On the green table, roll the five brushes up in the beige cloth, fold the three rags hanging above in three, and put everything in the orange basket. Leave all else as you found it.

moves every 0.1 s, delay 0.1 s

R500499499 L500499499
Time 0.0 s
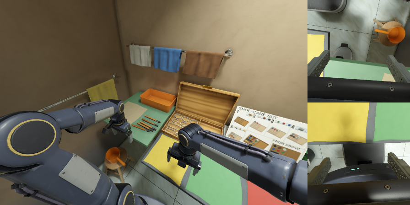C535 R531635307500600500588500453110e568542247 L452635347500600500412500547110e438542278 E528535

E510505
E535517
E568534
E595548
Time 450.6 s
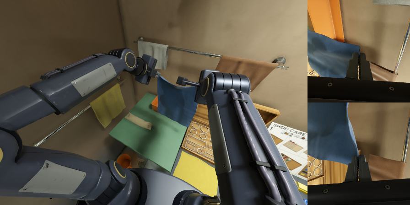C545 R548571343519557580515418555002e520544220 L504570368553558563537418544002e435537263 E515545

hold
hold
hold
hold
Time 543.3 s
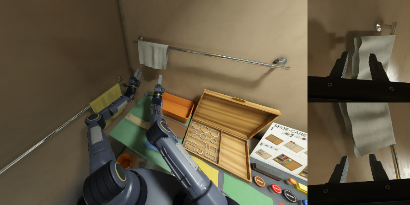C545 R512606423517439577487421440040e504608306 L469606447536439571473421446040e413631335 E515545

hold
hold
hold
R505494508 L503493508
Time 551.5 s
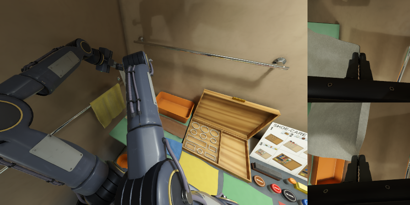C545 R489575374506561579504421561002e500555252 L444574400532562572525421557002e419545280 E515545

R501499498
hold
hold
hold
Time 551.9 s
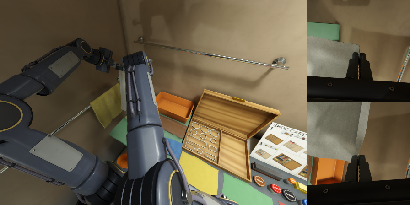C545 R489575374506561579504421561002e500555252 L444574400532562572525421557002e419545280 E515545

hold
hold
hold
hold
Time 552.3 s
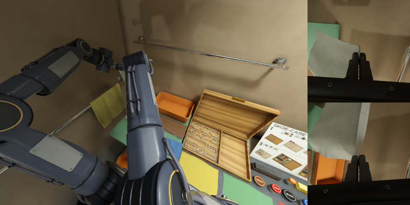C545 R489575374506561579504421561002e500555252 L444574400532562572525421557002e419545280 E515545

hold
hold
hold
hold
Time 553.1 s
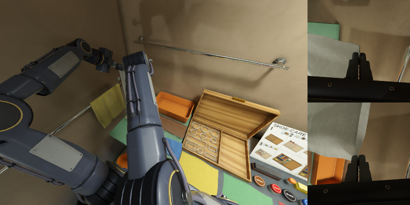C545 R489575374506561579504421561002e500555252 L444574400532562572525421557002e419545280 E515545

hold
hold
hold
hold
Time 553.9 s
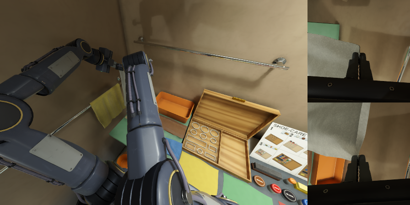C545 R489575374506561579504421561002e500555252 L444574400532562572525421557002e419545280 E515545

hold
hold
hold
hold
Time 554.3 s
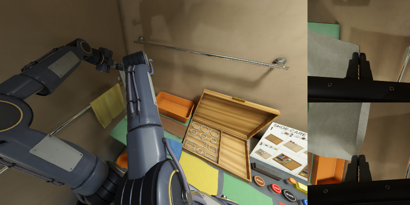C545 R489575374506561579504421561002e500555252 L444574400532562572525421557002e419545280 E515545

hold
hold
Re508494502
Re516488502
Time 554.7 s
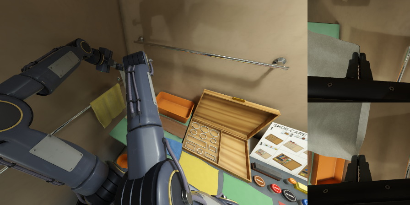C545 R489575374506561579504421561002e500555252 L444574400532562572525421557002e419545280 E515545

Re519486503 L501499498
R501499498e520487504
Re520487505
Re520489506
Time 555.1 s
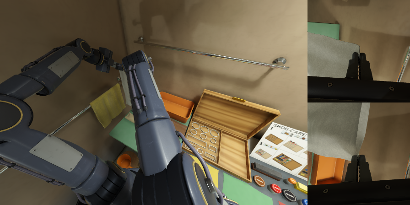C545 R489574374506561579504421561002e507550253 L444574400532562572525421557002e419545280 E515545

R493503485495502501500e514492502 L493503486496501502500
R483510466489505502500 L482510466490502505500
R475513453486507502500 L476514453487502507500
R474516450484508502500e496501495 L475516450486502507500
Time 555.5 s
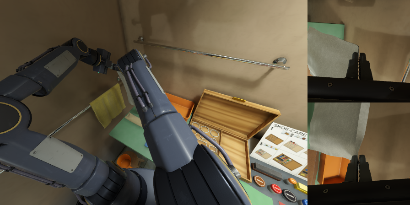C545 R485576368507567574507426566002e512546252 L440576394531567568528426561002e422542275 E515545

R478516456484508503500e497502501 L478515455485503507500
R483515463484508503500 L480515461485503507500
R483516465485507503500 L481516465486502506500
R486514469488505503500e499501504 L484514468488502505500
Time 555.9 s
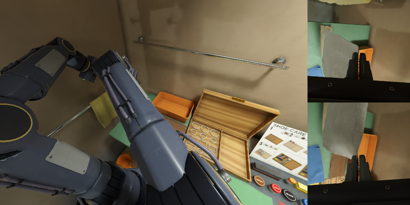C545 R475583349512582556518443580002e510548251 L430583376525582551537443573002e434537269 E515545

R487514471489505504500e502499504 L486514470490502505500
R489513474490505504500 L487513473491502505500
R488514475490505503500 L488513475491502506500
R489514477490504503500 L489514478491502505500
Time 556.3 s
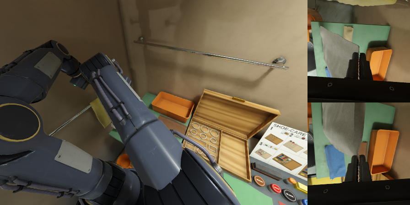C545 R469589338512590541527457586002e510548252 L424589364520590538542457580002e439536268 E515545

R492513481490504503500 L490513482491501505500
R494513484490505504500 L493513484491502505500
R496509490493504503500 L496509489493502504500
R499504495
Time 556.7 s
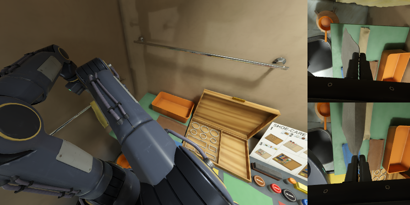C545 R465595330510596527535471589002e509549254 L420595356514596525547471583002e439536268 E515545

hold
hold
hold
hold
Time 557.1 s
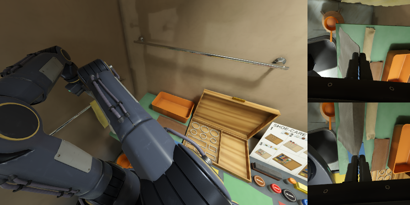C545 R465597329510597524536474590002e509549254 L419596355513597522548475584002e438536268 E515545

hold
hold
hold
hold
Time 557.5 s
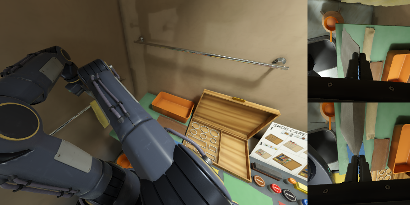C545 R465597329510597524536474590002e509549254 L419596355513597522548474584002e438536268 E515545

hold
hold
hold
hold
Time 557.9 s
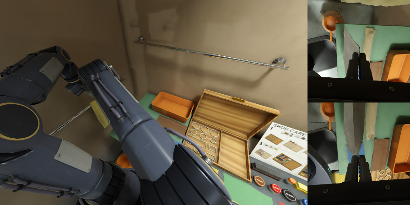C545 R465597329510597524536474590002e509549254 L419596355513597522548474584002e438536268 E515545

hold
hold
hold
hold
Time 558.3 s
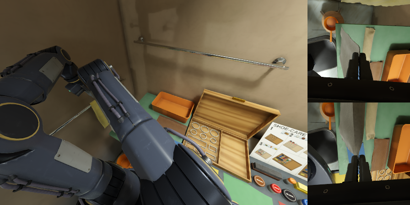C545 R465597329510597524536474589002e509549254 L419596355513597522548474584002e438536268 E515545

hold
hold
hold
hold
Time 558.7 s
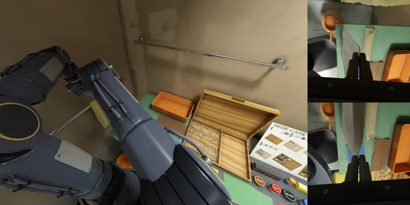C545 R465597329510597524536474590002e509549254 L419596355513597522548474584002e438536268 E515545

hold
hold
hold
hold
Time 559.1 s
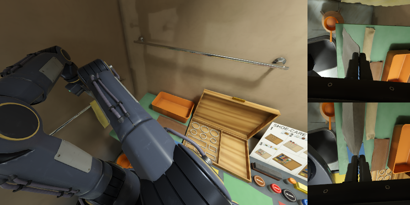C545 R465597329510597524536474589002e509549254 L419596355513597522548474584002e438536268 E515545

hold
hold
hold
hold
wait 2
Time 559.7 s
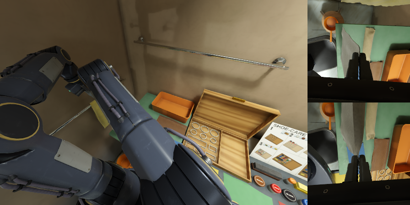C545 R465597329510597524536474590002e509549254 L419596355513597522548474584002e438536268 E515545

hold
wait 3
R501505500499500500500 L501505500499500501500
R501510501498501501500 L501510501
R502513503498501501500 L502513503498500501500
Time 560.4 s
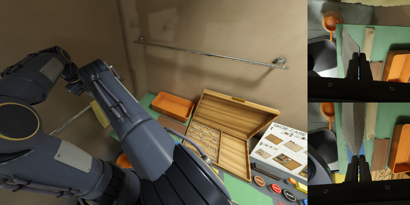C545 R465597329510597524536474590002e509549255 L419597355512597521548475584002e437537269 E515545

R504514505498501501500 L503514505498500502500
R506516507497502501500 L505515507498500502500
R507516510497503502500 L507516509497500502500
R509516512497502502500 L509517512497500501500
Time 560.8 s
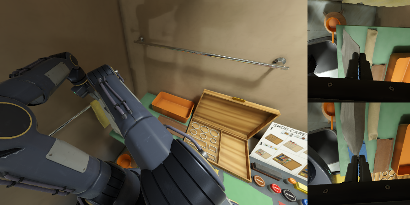C545 R466604331509598520538478590002e508550258 L420604358511598519549479585002e432538271 E515545

R511517514497502501500 L510517515497500501500e463517518
R512518516498502501500 L512517517498500502500e465520521
R513518517498502502500 L512518517498500502500
R512518516497502502500 L512518516498500502500
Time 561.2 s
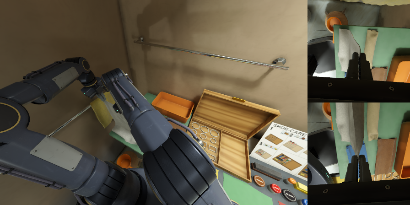C545 R470611338508598516542483589002e509552263 L424611364509599514549483585002e417545278 E515545

R512518516497502501500 L512517516497500502500
R512518516497502501500 L512518516497500502500
R512519517498502502500e499509517 L512519517498500502500
R513519517498502502500e499510518 L513519517498500502500
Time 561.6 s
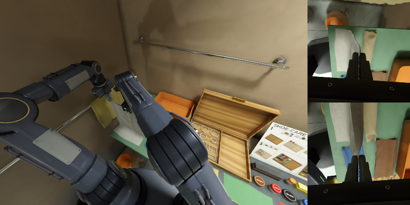C545 R475619345506599511545487589002e510554271 L429619372506599510550488586002e410553289 E515545

R513518516498501501500e500510518 L512518516498500501500
R508511510498501501500 L508511510
hold
hold
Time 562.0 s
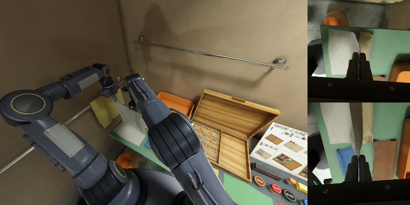C545 R479627352504600507547491588002e510558277 L433627378505600507550492586002e408559299 E515545

hold
hold
hold
hold
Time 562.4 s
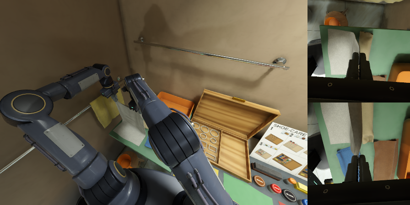C545 R479627352504600507547491588002e510558277 L433627379505600508550491586002e408559299 E515545

R501499499
hold
hold
hold
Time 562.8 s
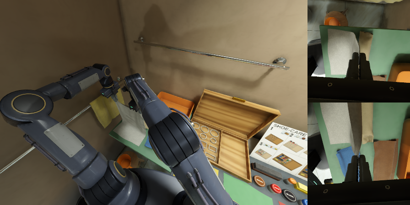C545 R479627352504600507547491588002e510558277 L433627379505600507550491586002e408559299 E515545

hold
hold
hold
hold
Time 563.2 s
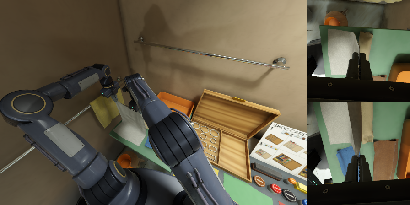C545 R479627352504600507547491588002e510558277 L433627378505600507550491586002e408559299 E515545

hold
hold
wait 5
R497510490499500501500 L497510490498500501500
R493521482498500502500 L493520482497500502500
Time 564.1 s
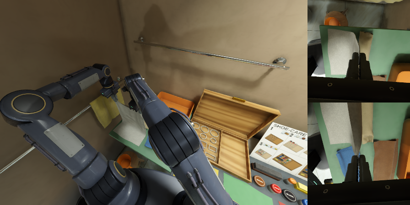C545 R479627352504600507547491588002e510558277 L433627378505600507550491586002e408559299 E515545

R491525478497501502500 L491524479497499502500
R492523479496501502500 L491523479496499502500
R493522480496501502500 L492522480496500502500
R493521480496501502500 L492521481497501503500
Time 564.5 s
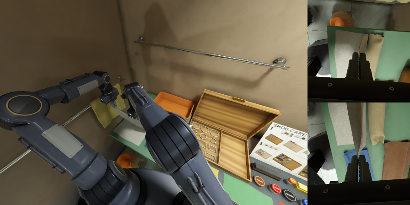C545 R476636345502600503548496588002e508557275 L430636371502600503549497587002e407559297 E515545

R492520480497501502500 L492519481497500502500
R493518482 L493517482497500501500
R493517483498500501500 L493517482498500501500e495502495
R493516483498500502500 L493516483498500502500e495502495
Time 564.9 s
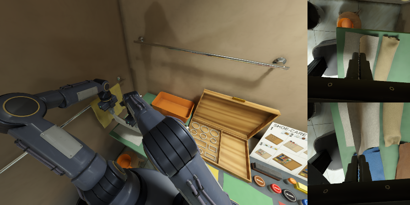C545 R472645337500600499549501587002e507558273 L426645364500600498550502587002e406558294 E515545

R494516483498501502500e493503496 L493515483
R494514483498501501500 L494514483498500501500
R494513484498501501500 L494513484498500501500
R494512485498501501500 L494512485498500502500
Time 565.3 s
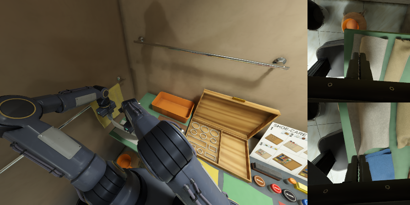C545 R469652331498600496549504587002e504558271 L423652357498600496550505587002e404558292 E515545

R497507491498500501500 L496506491
hold
L501499499
hold
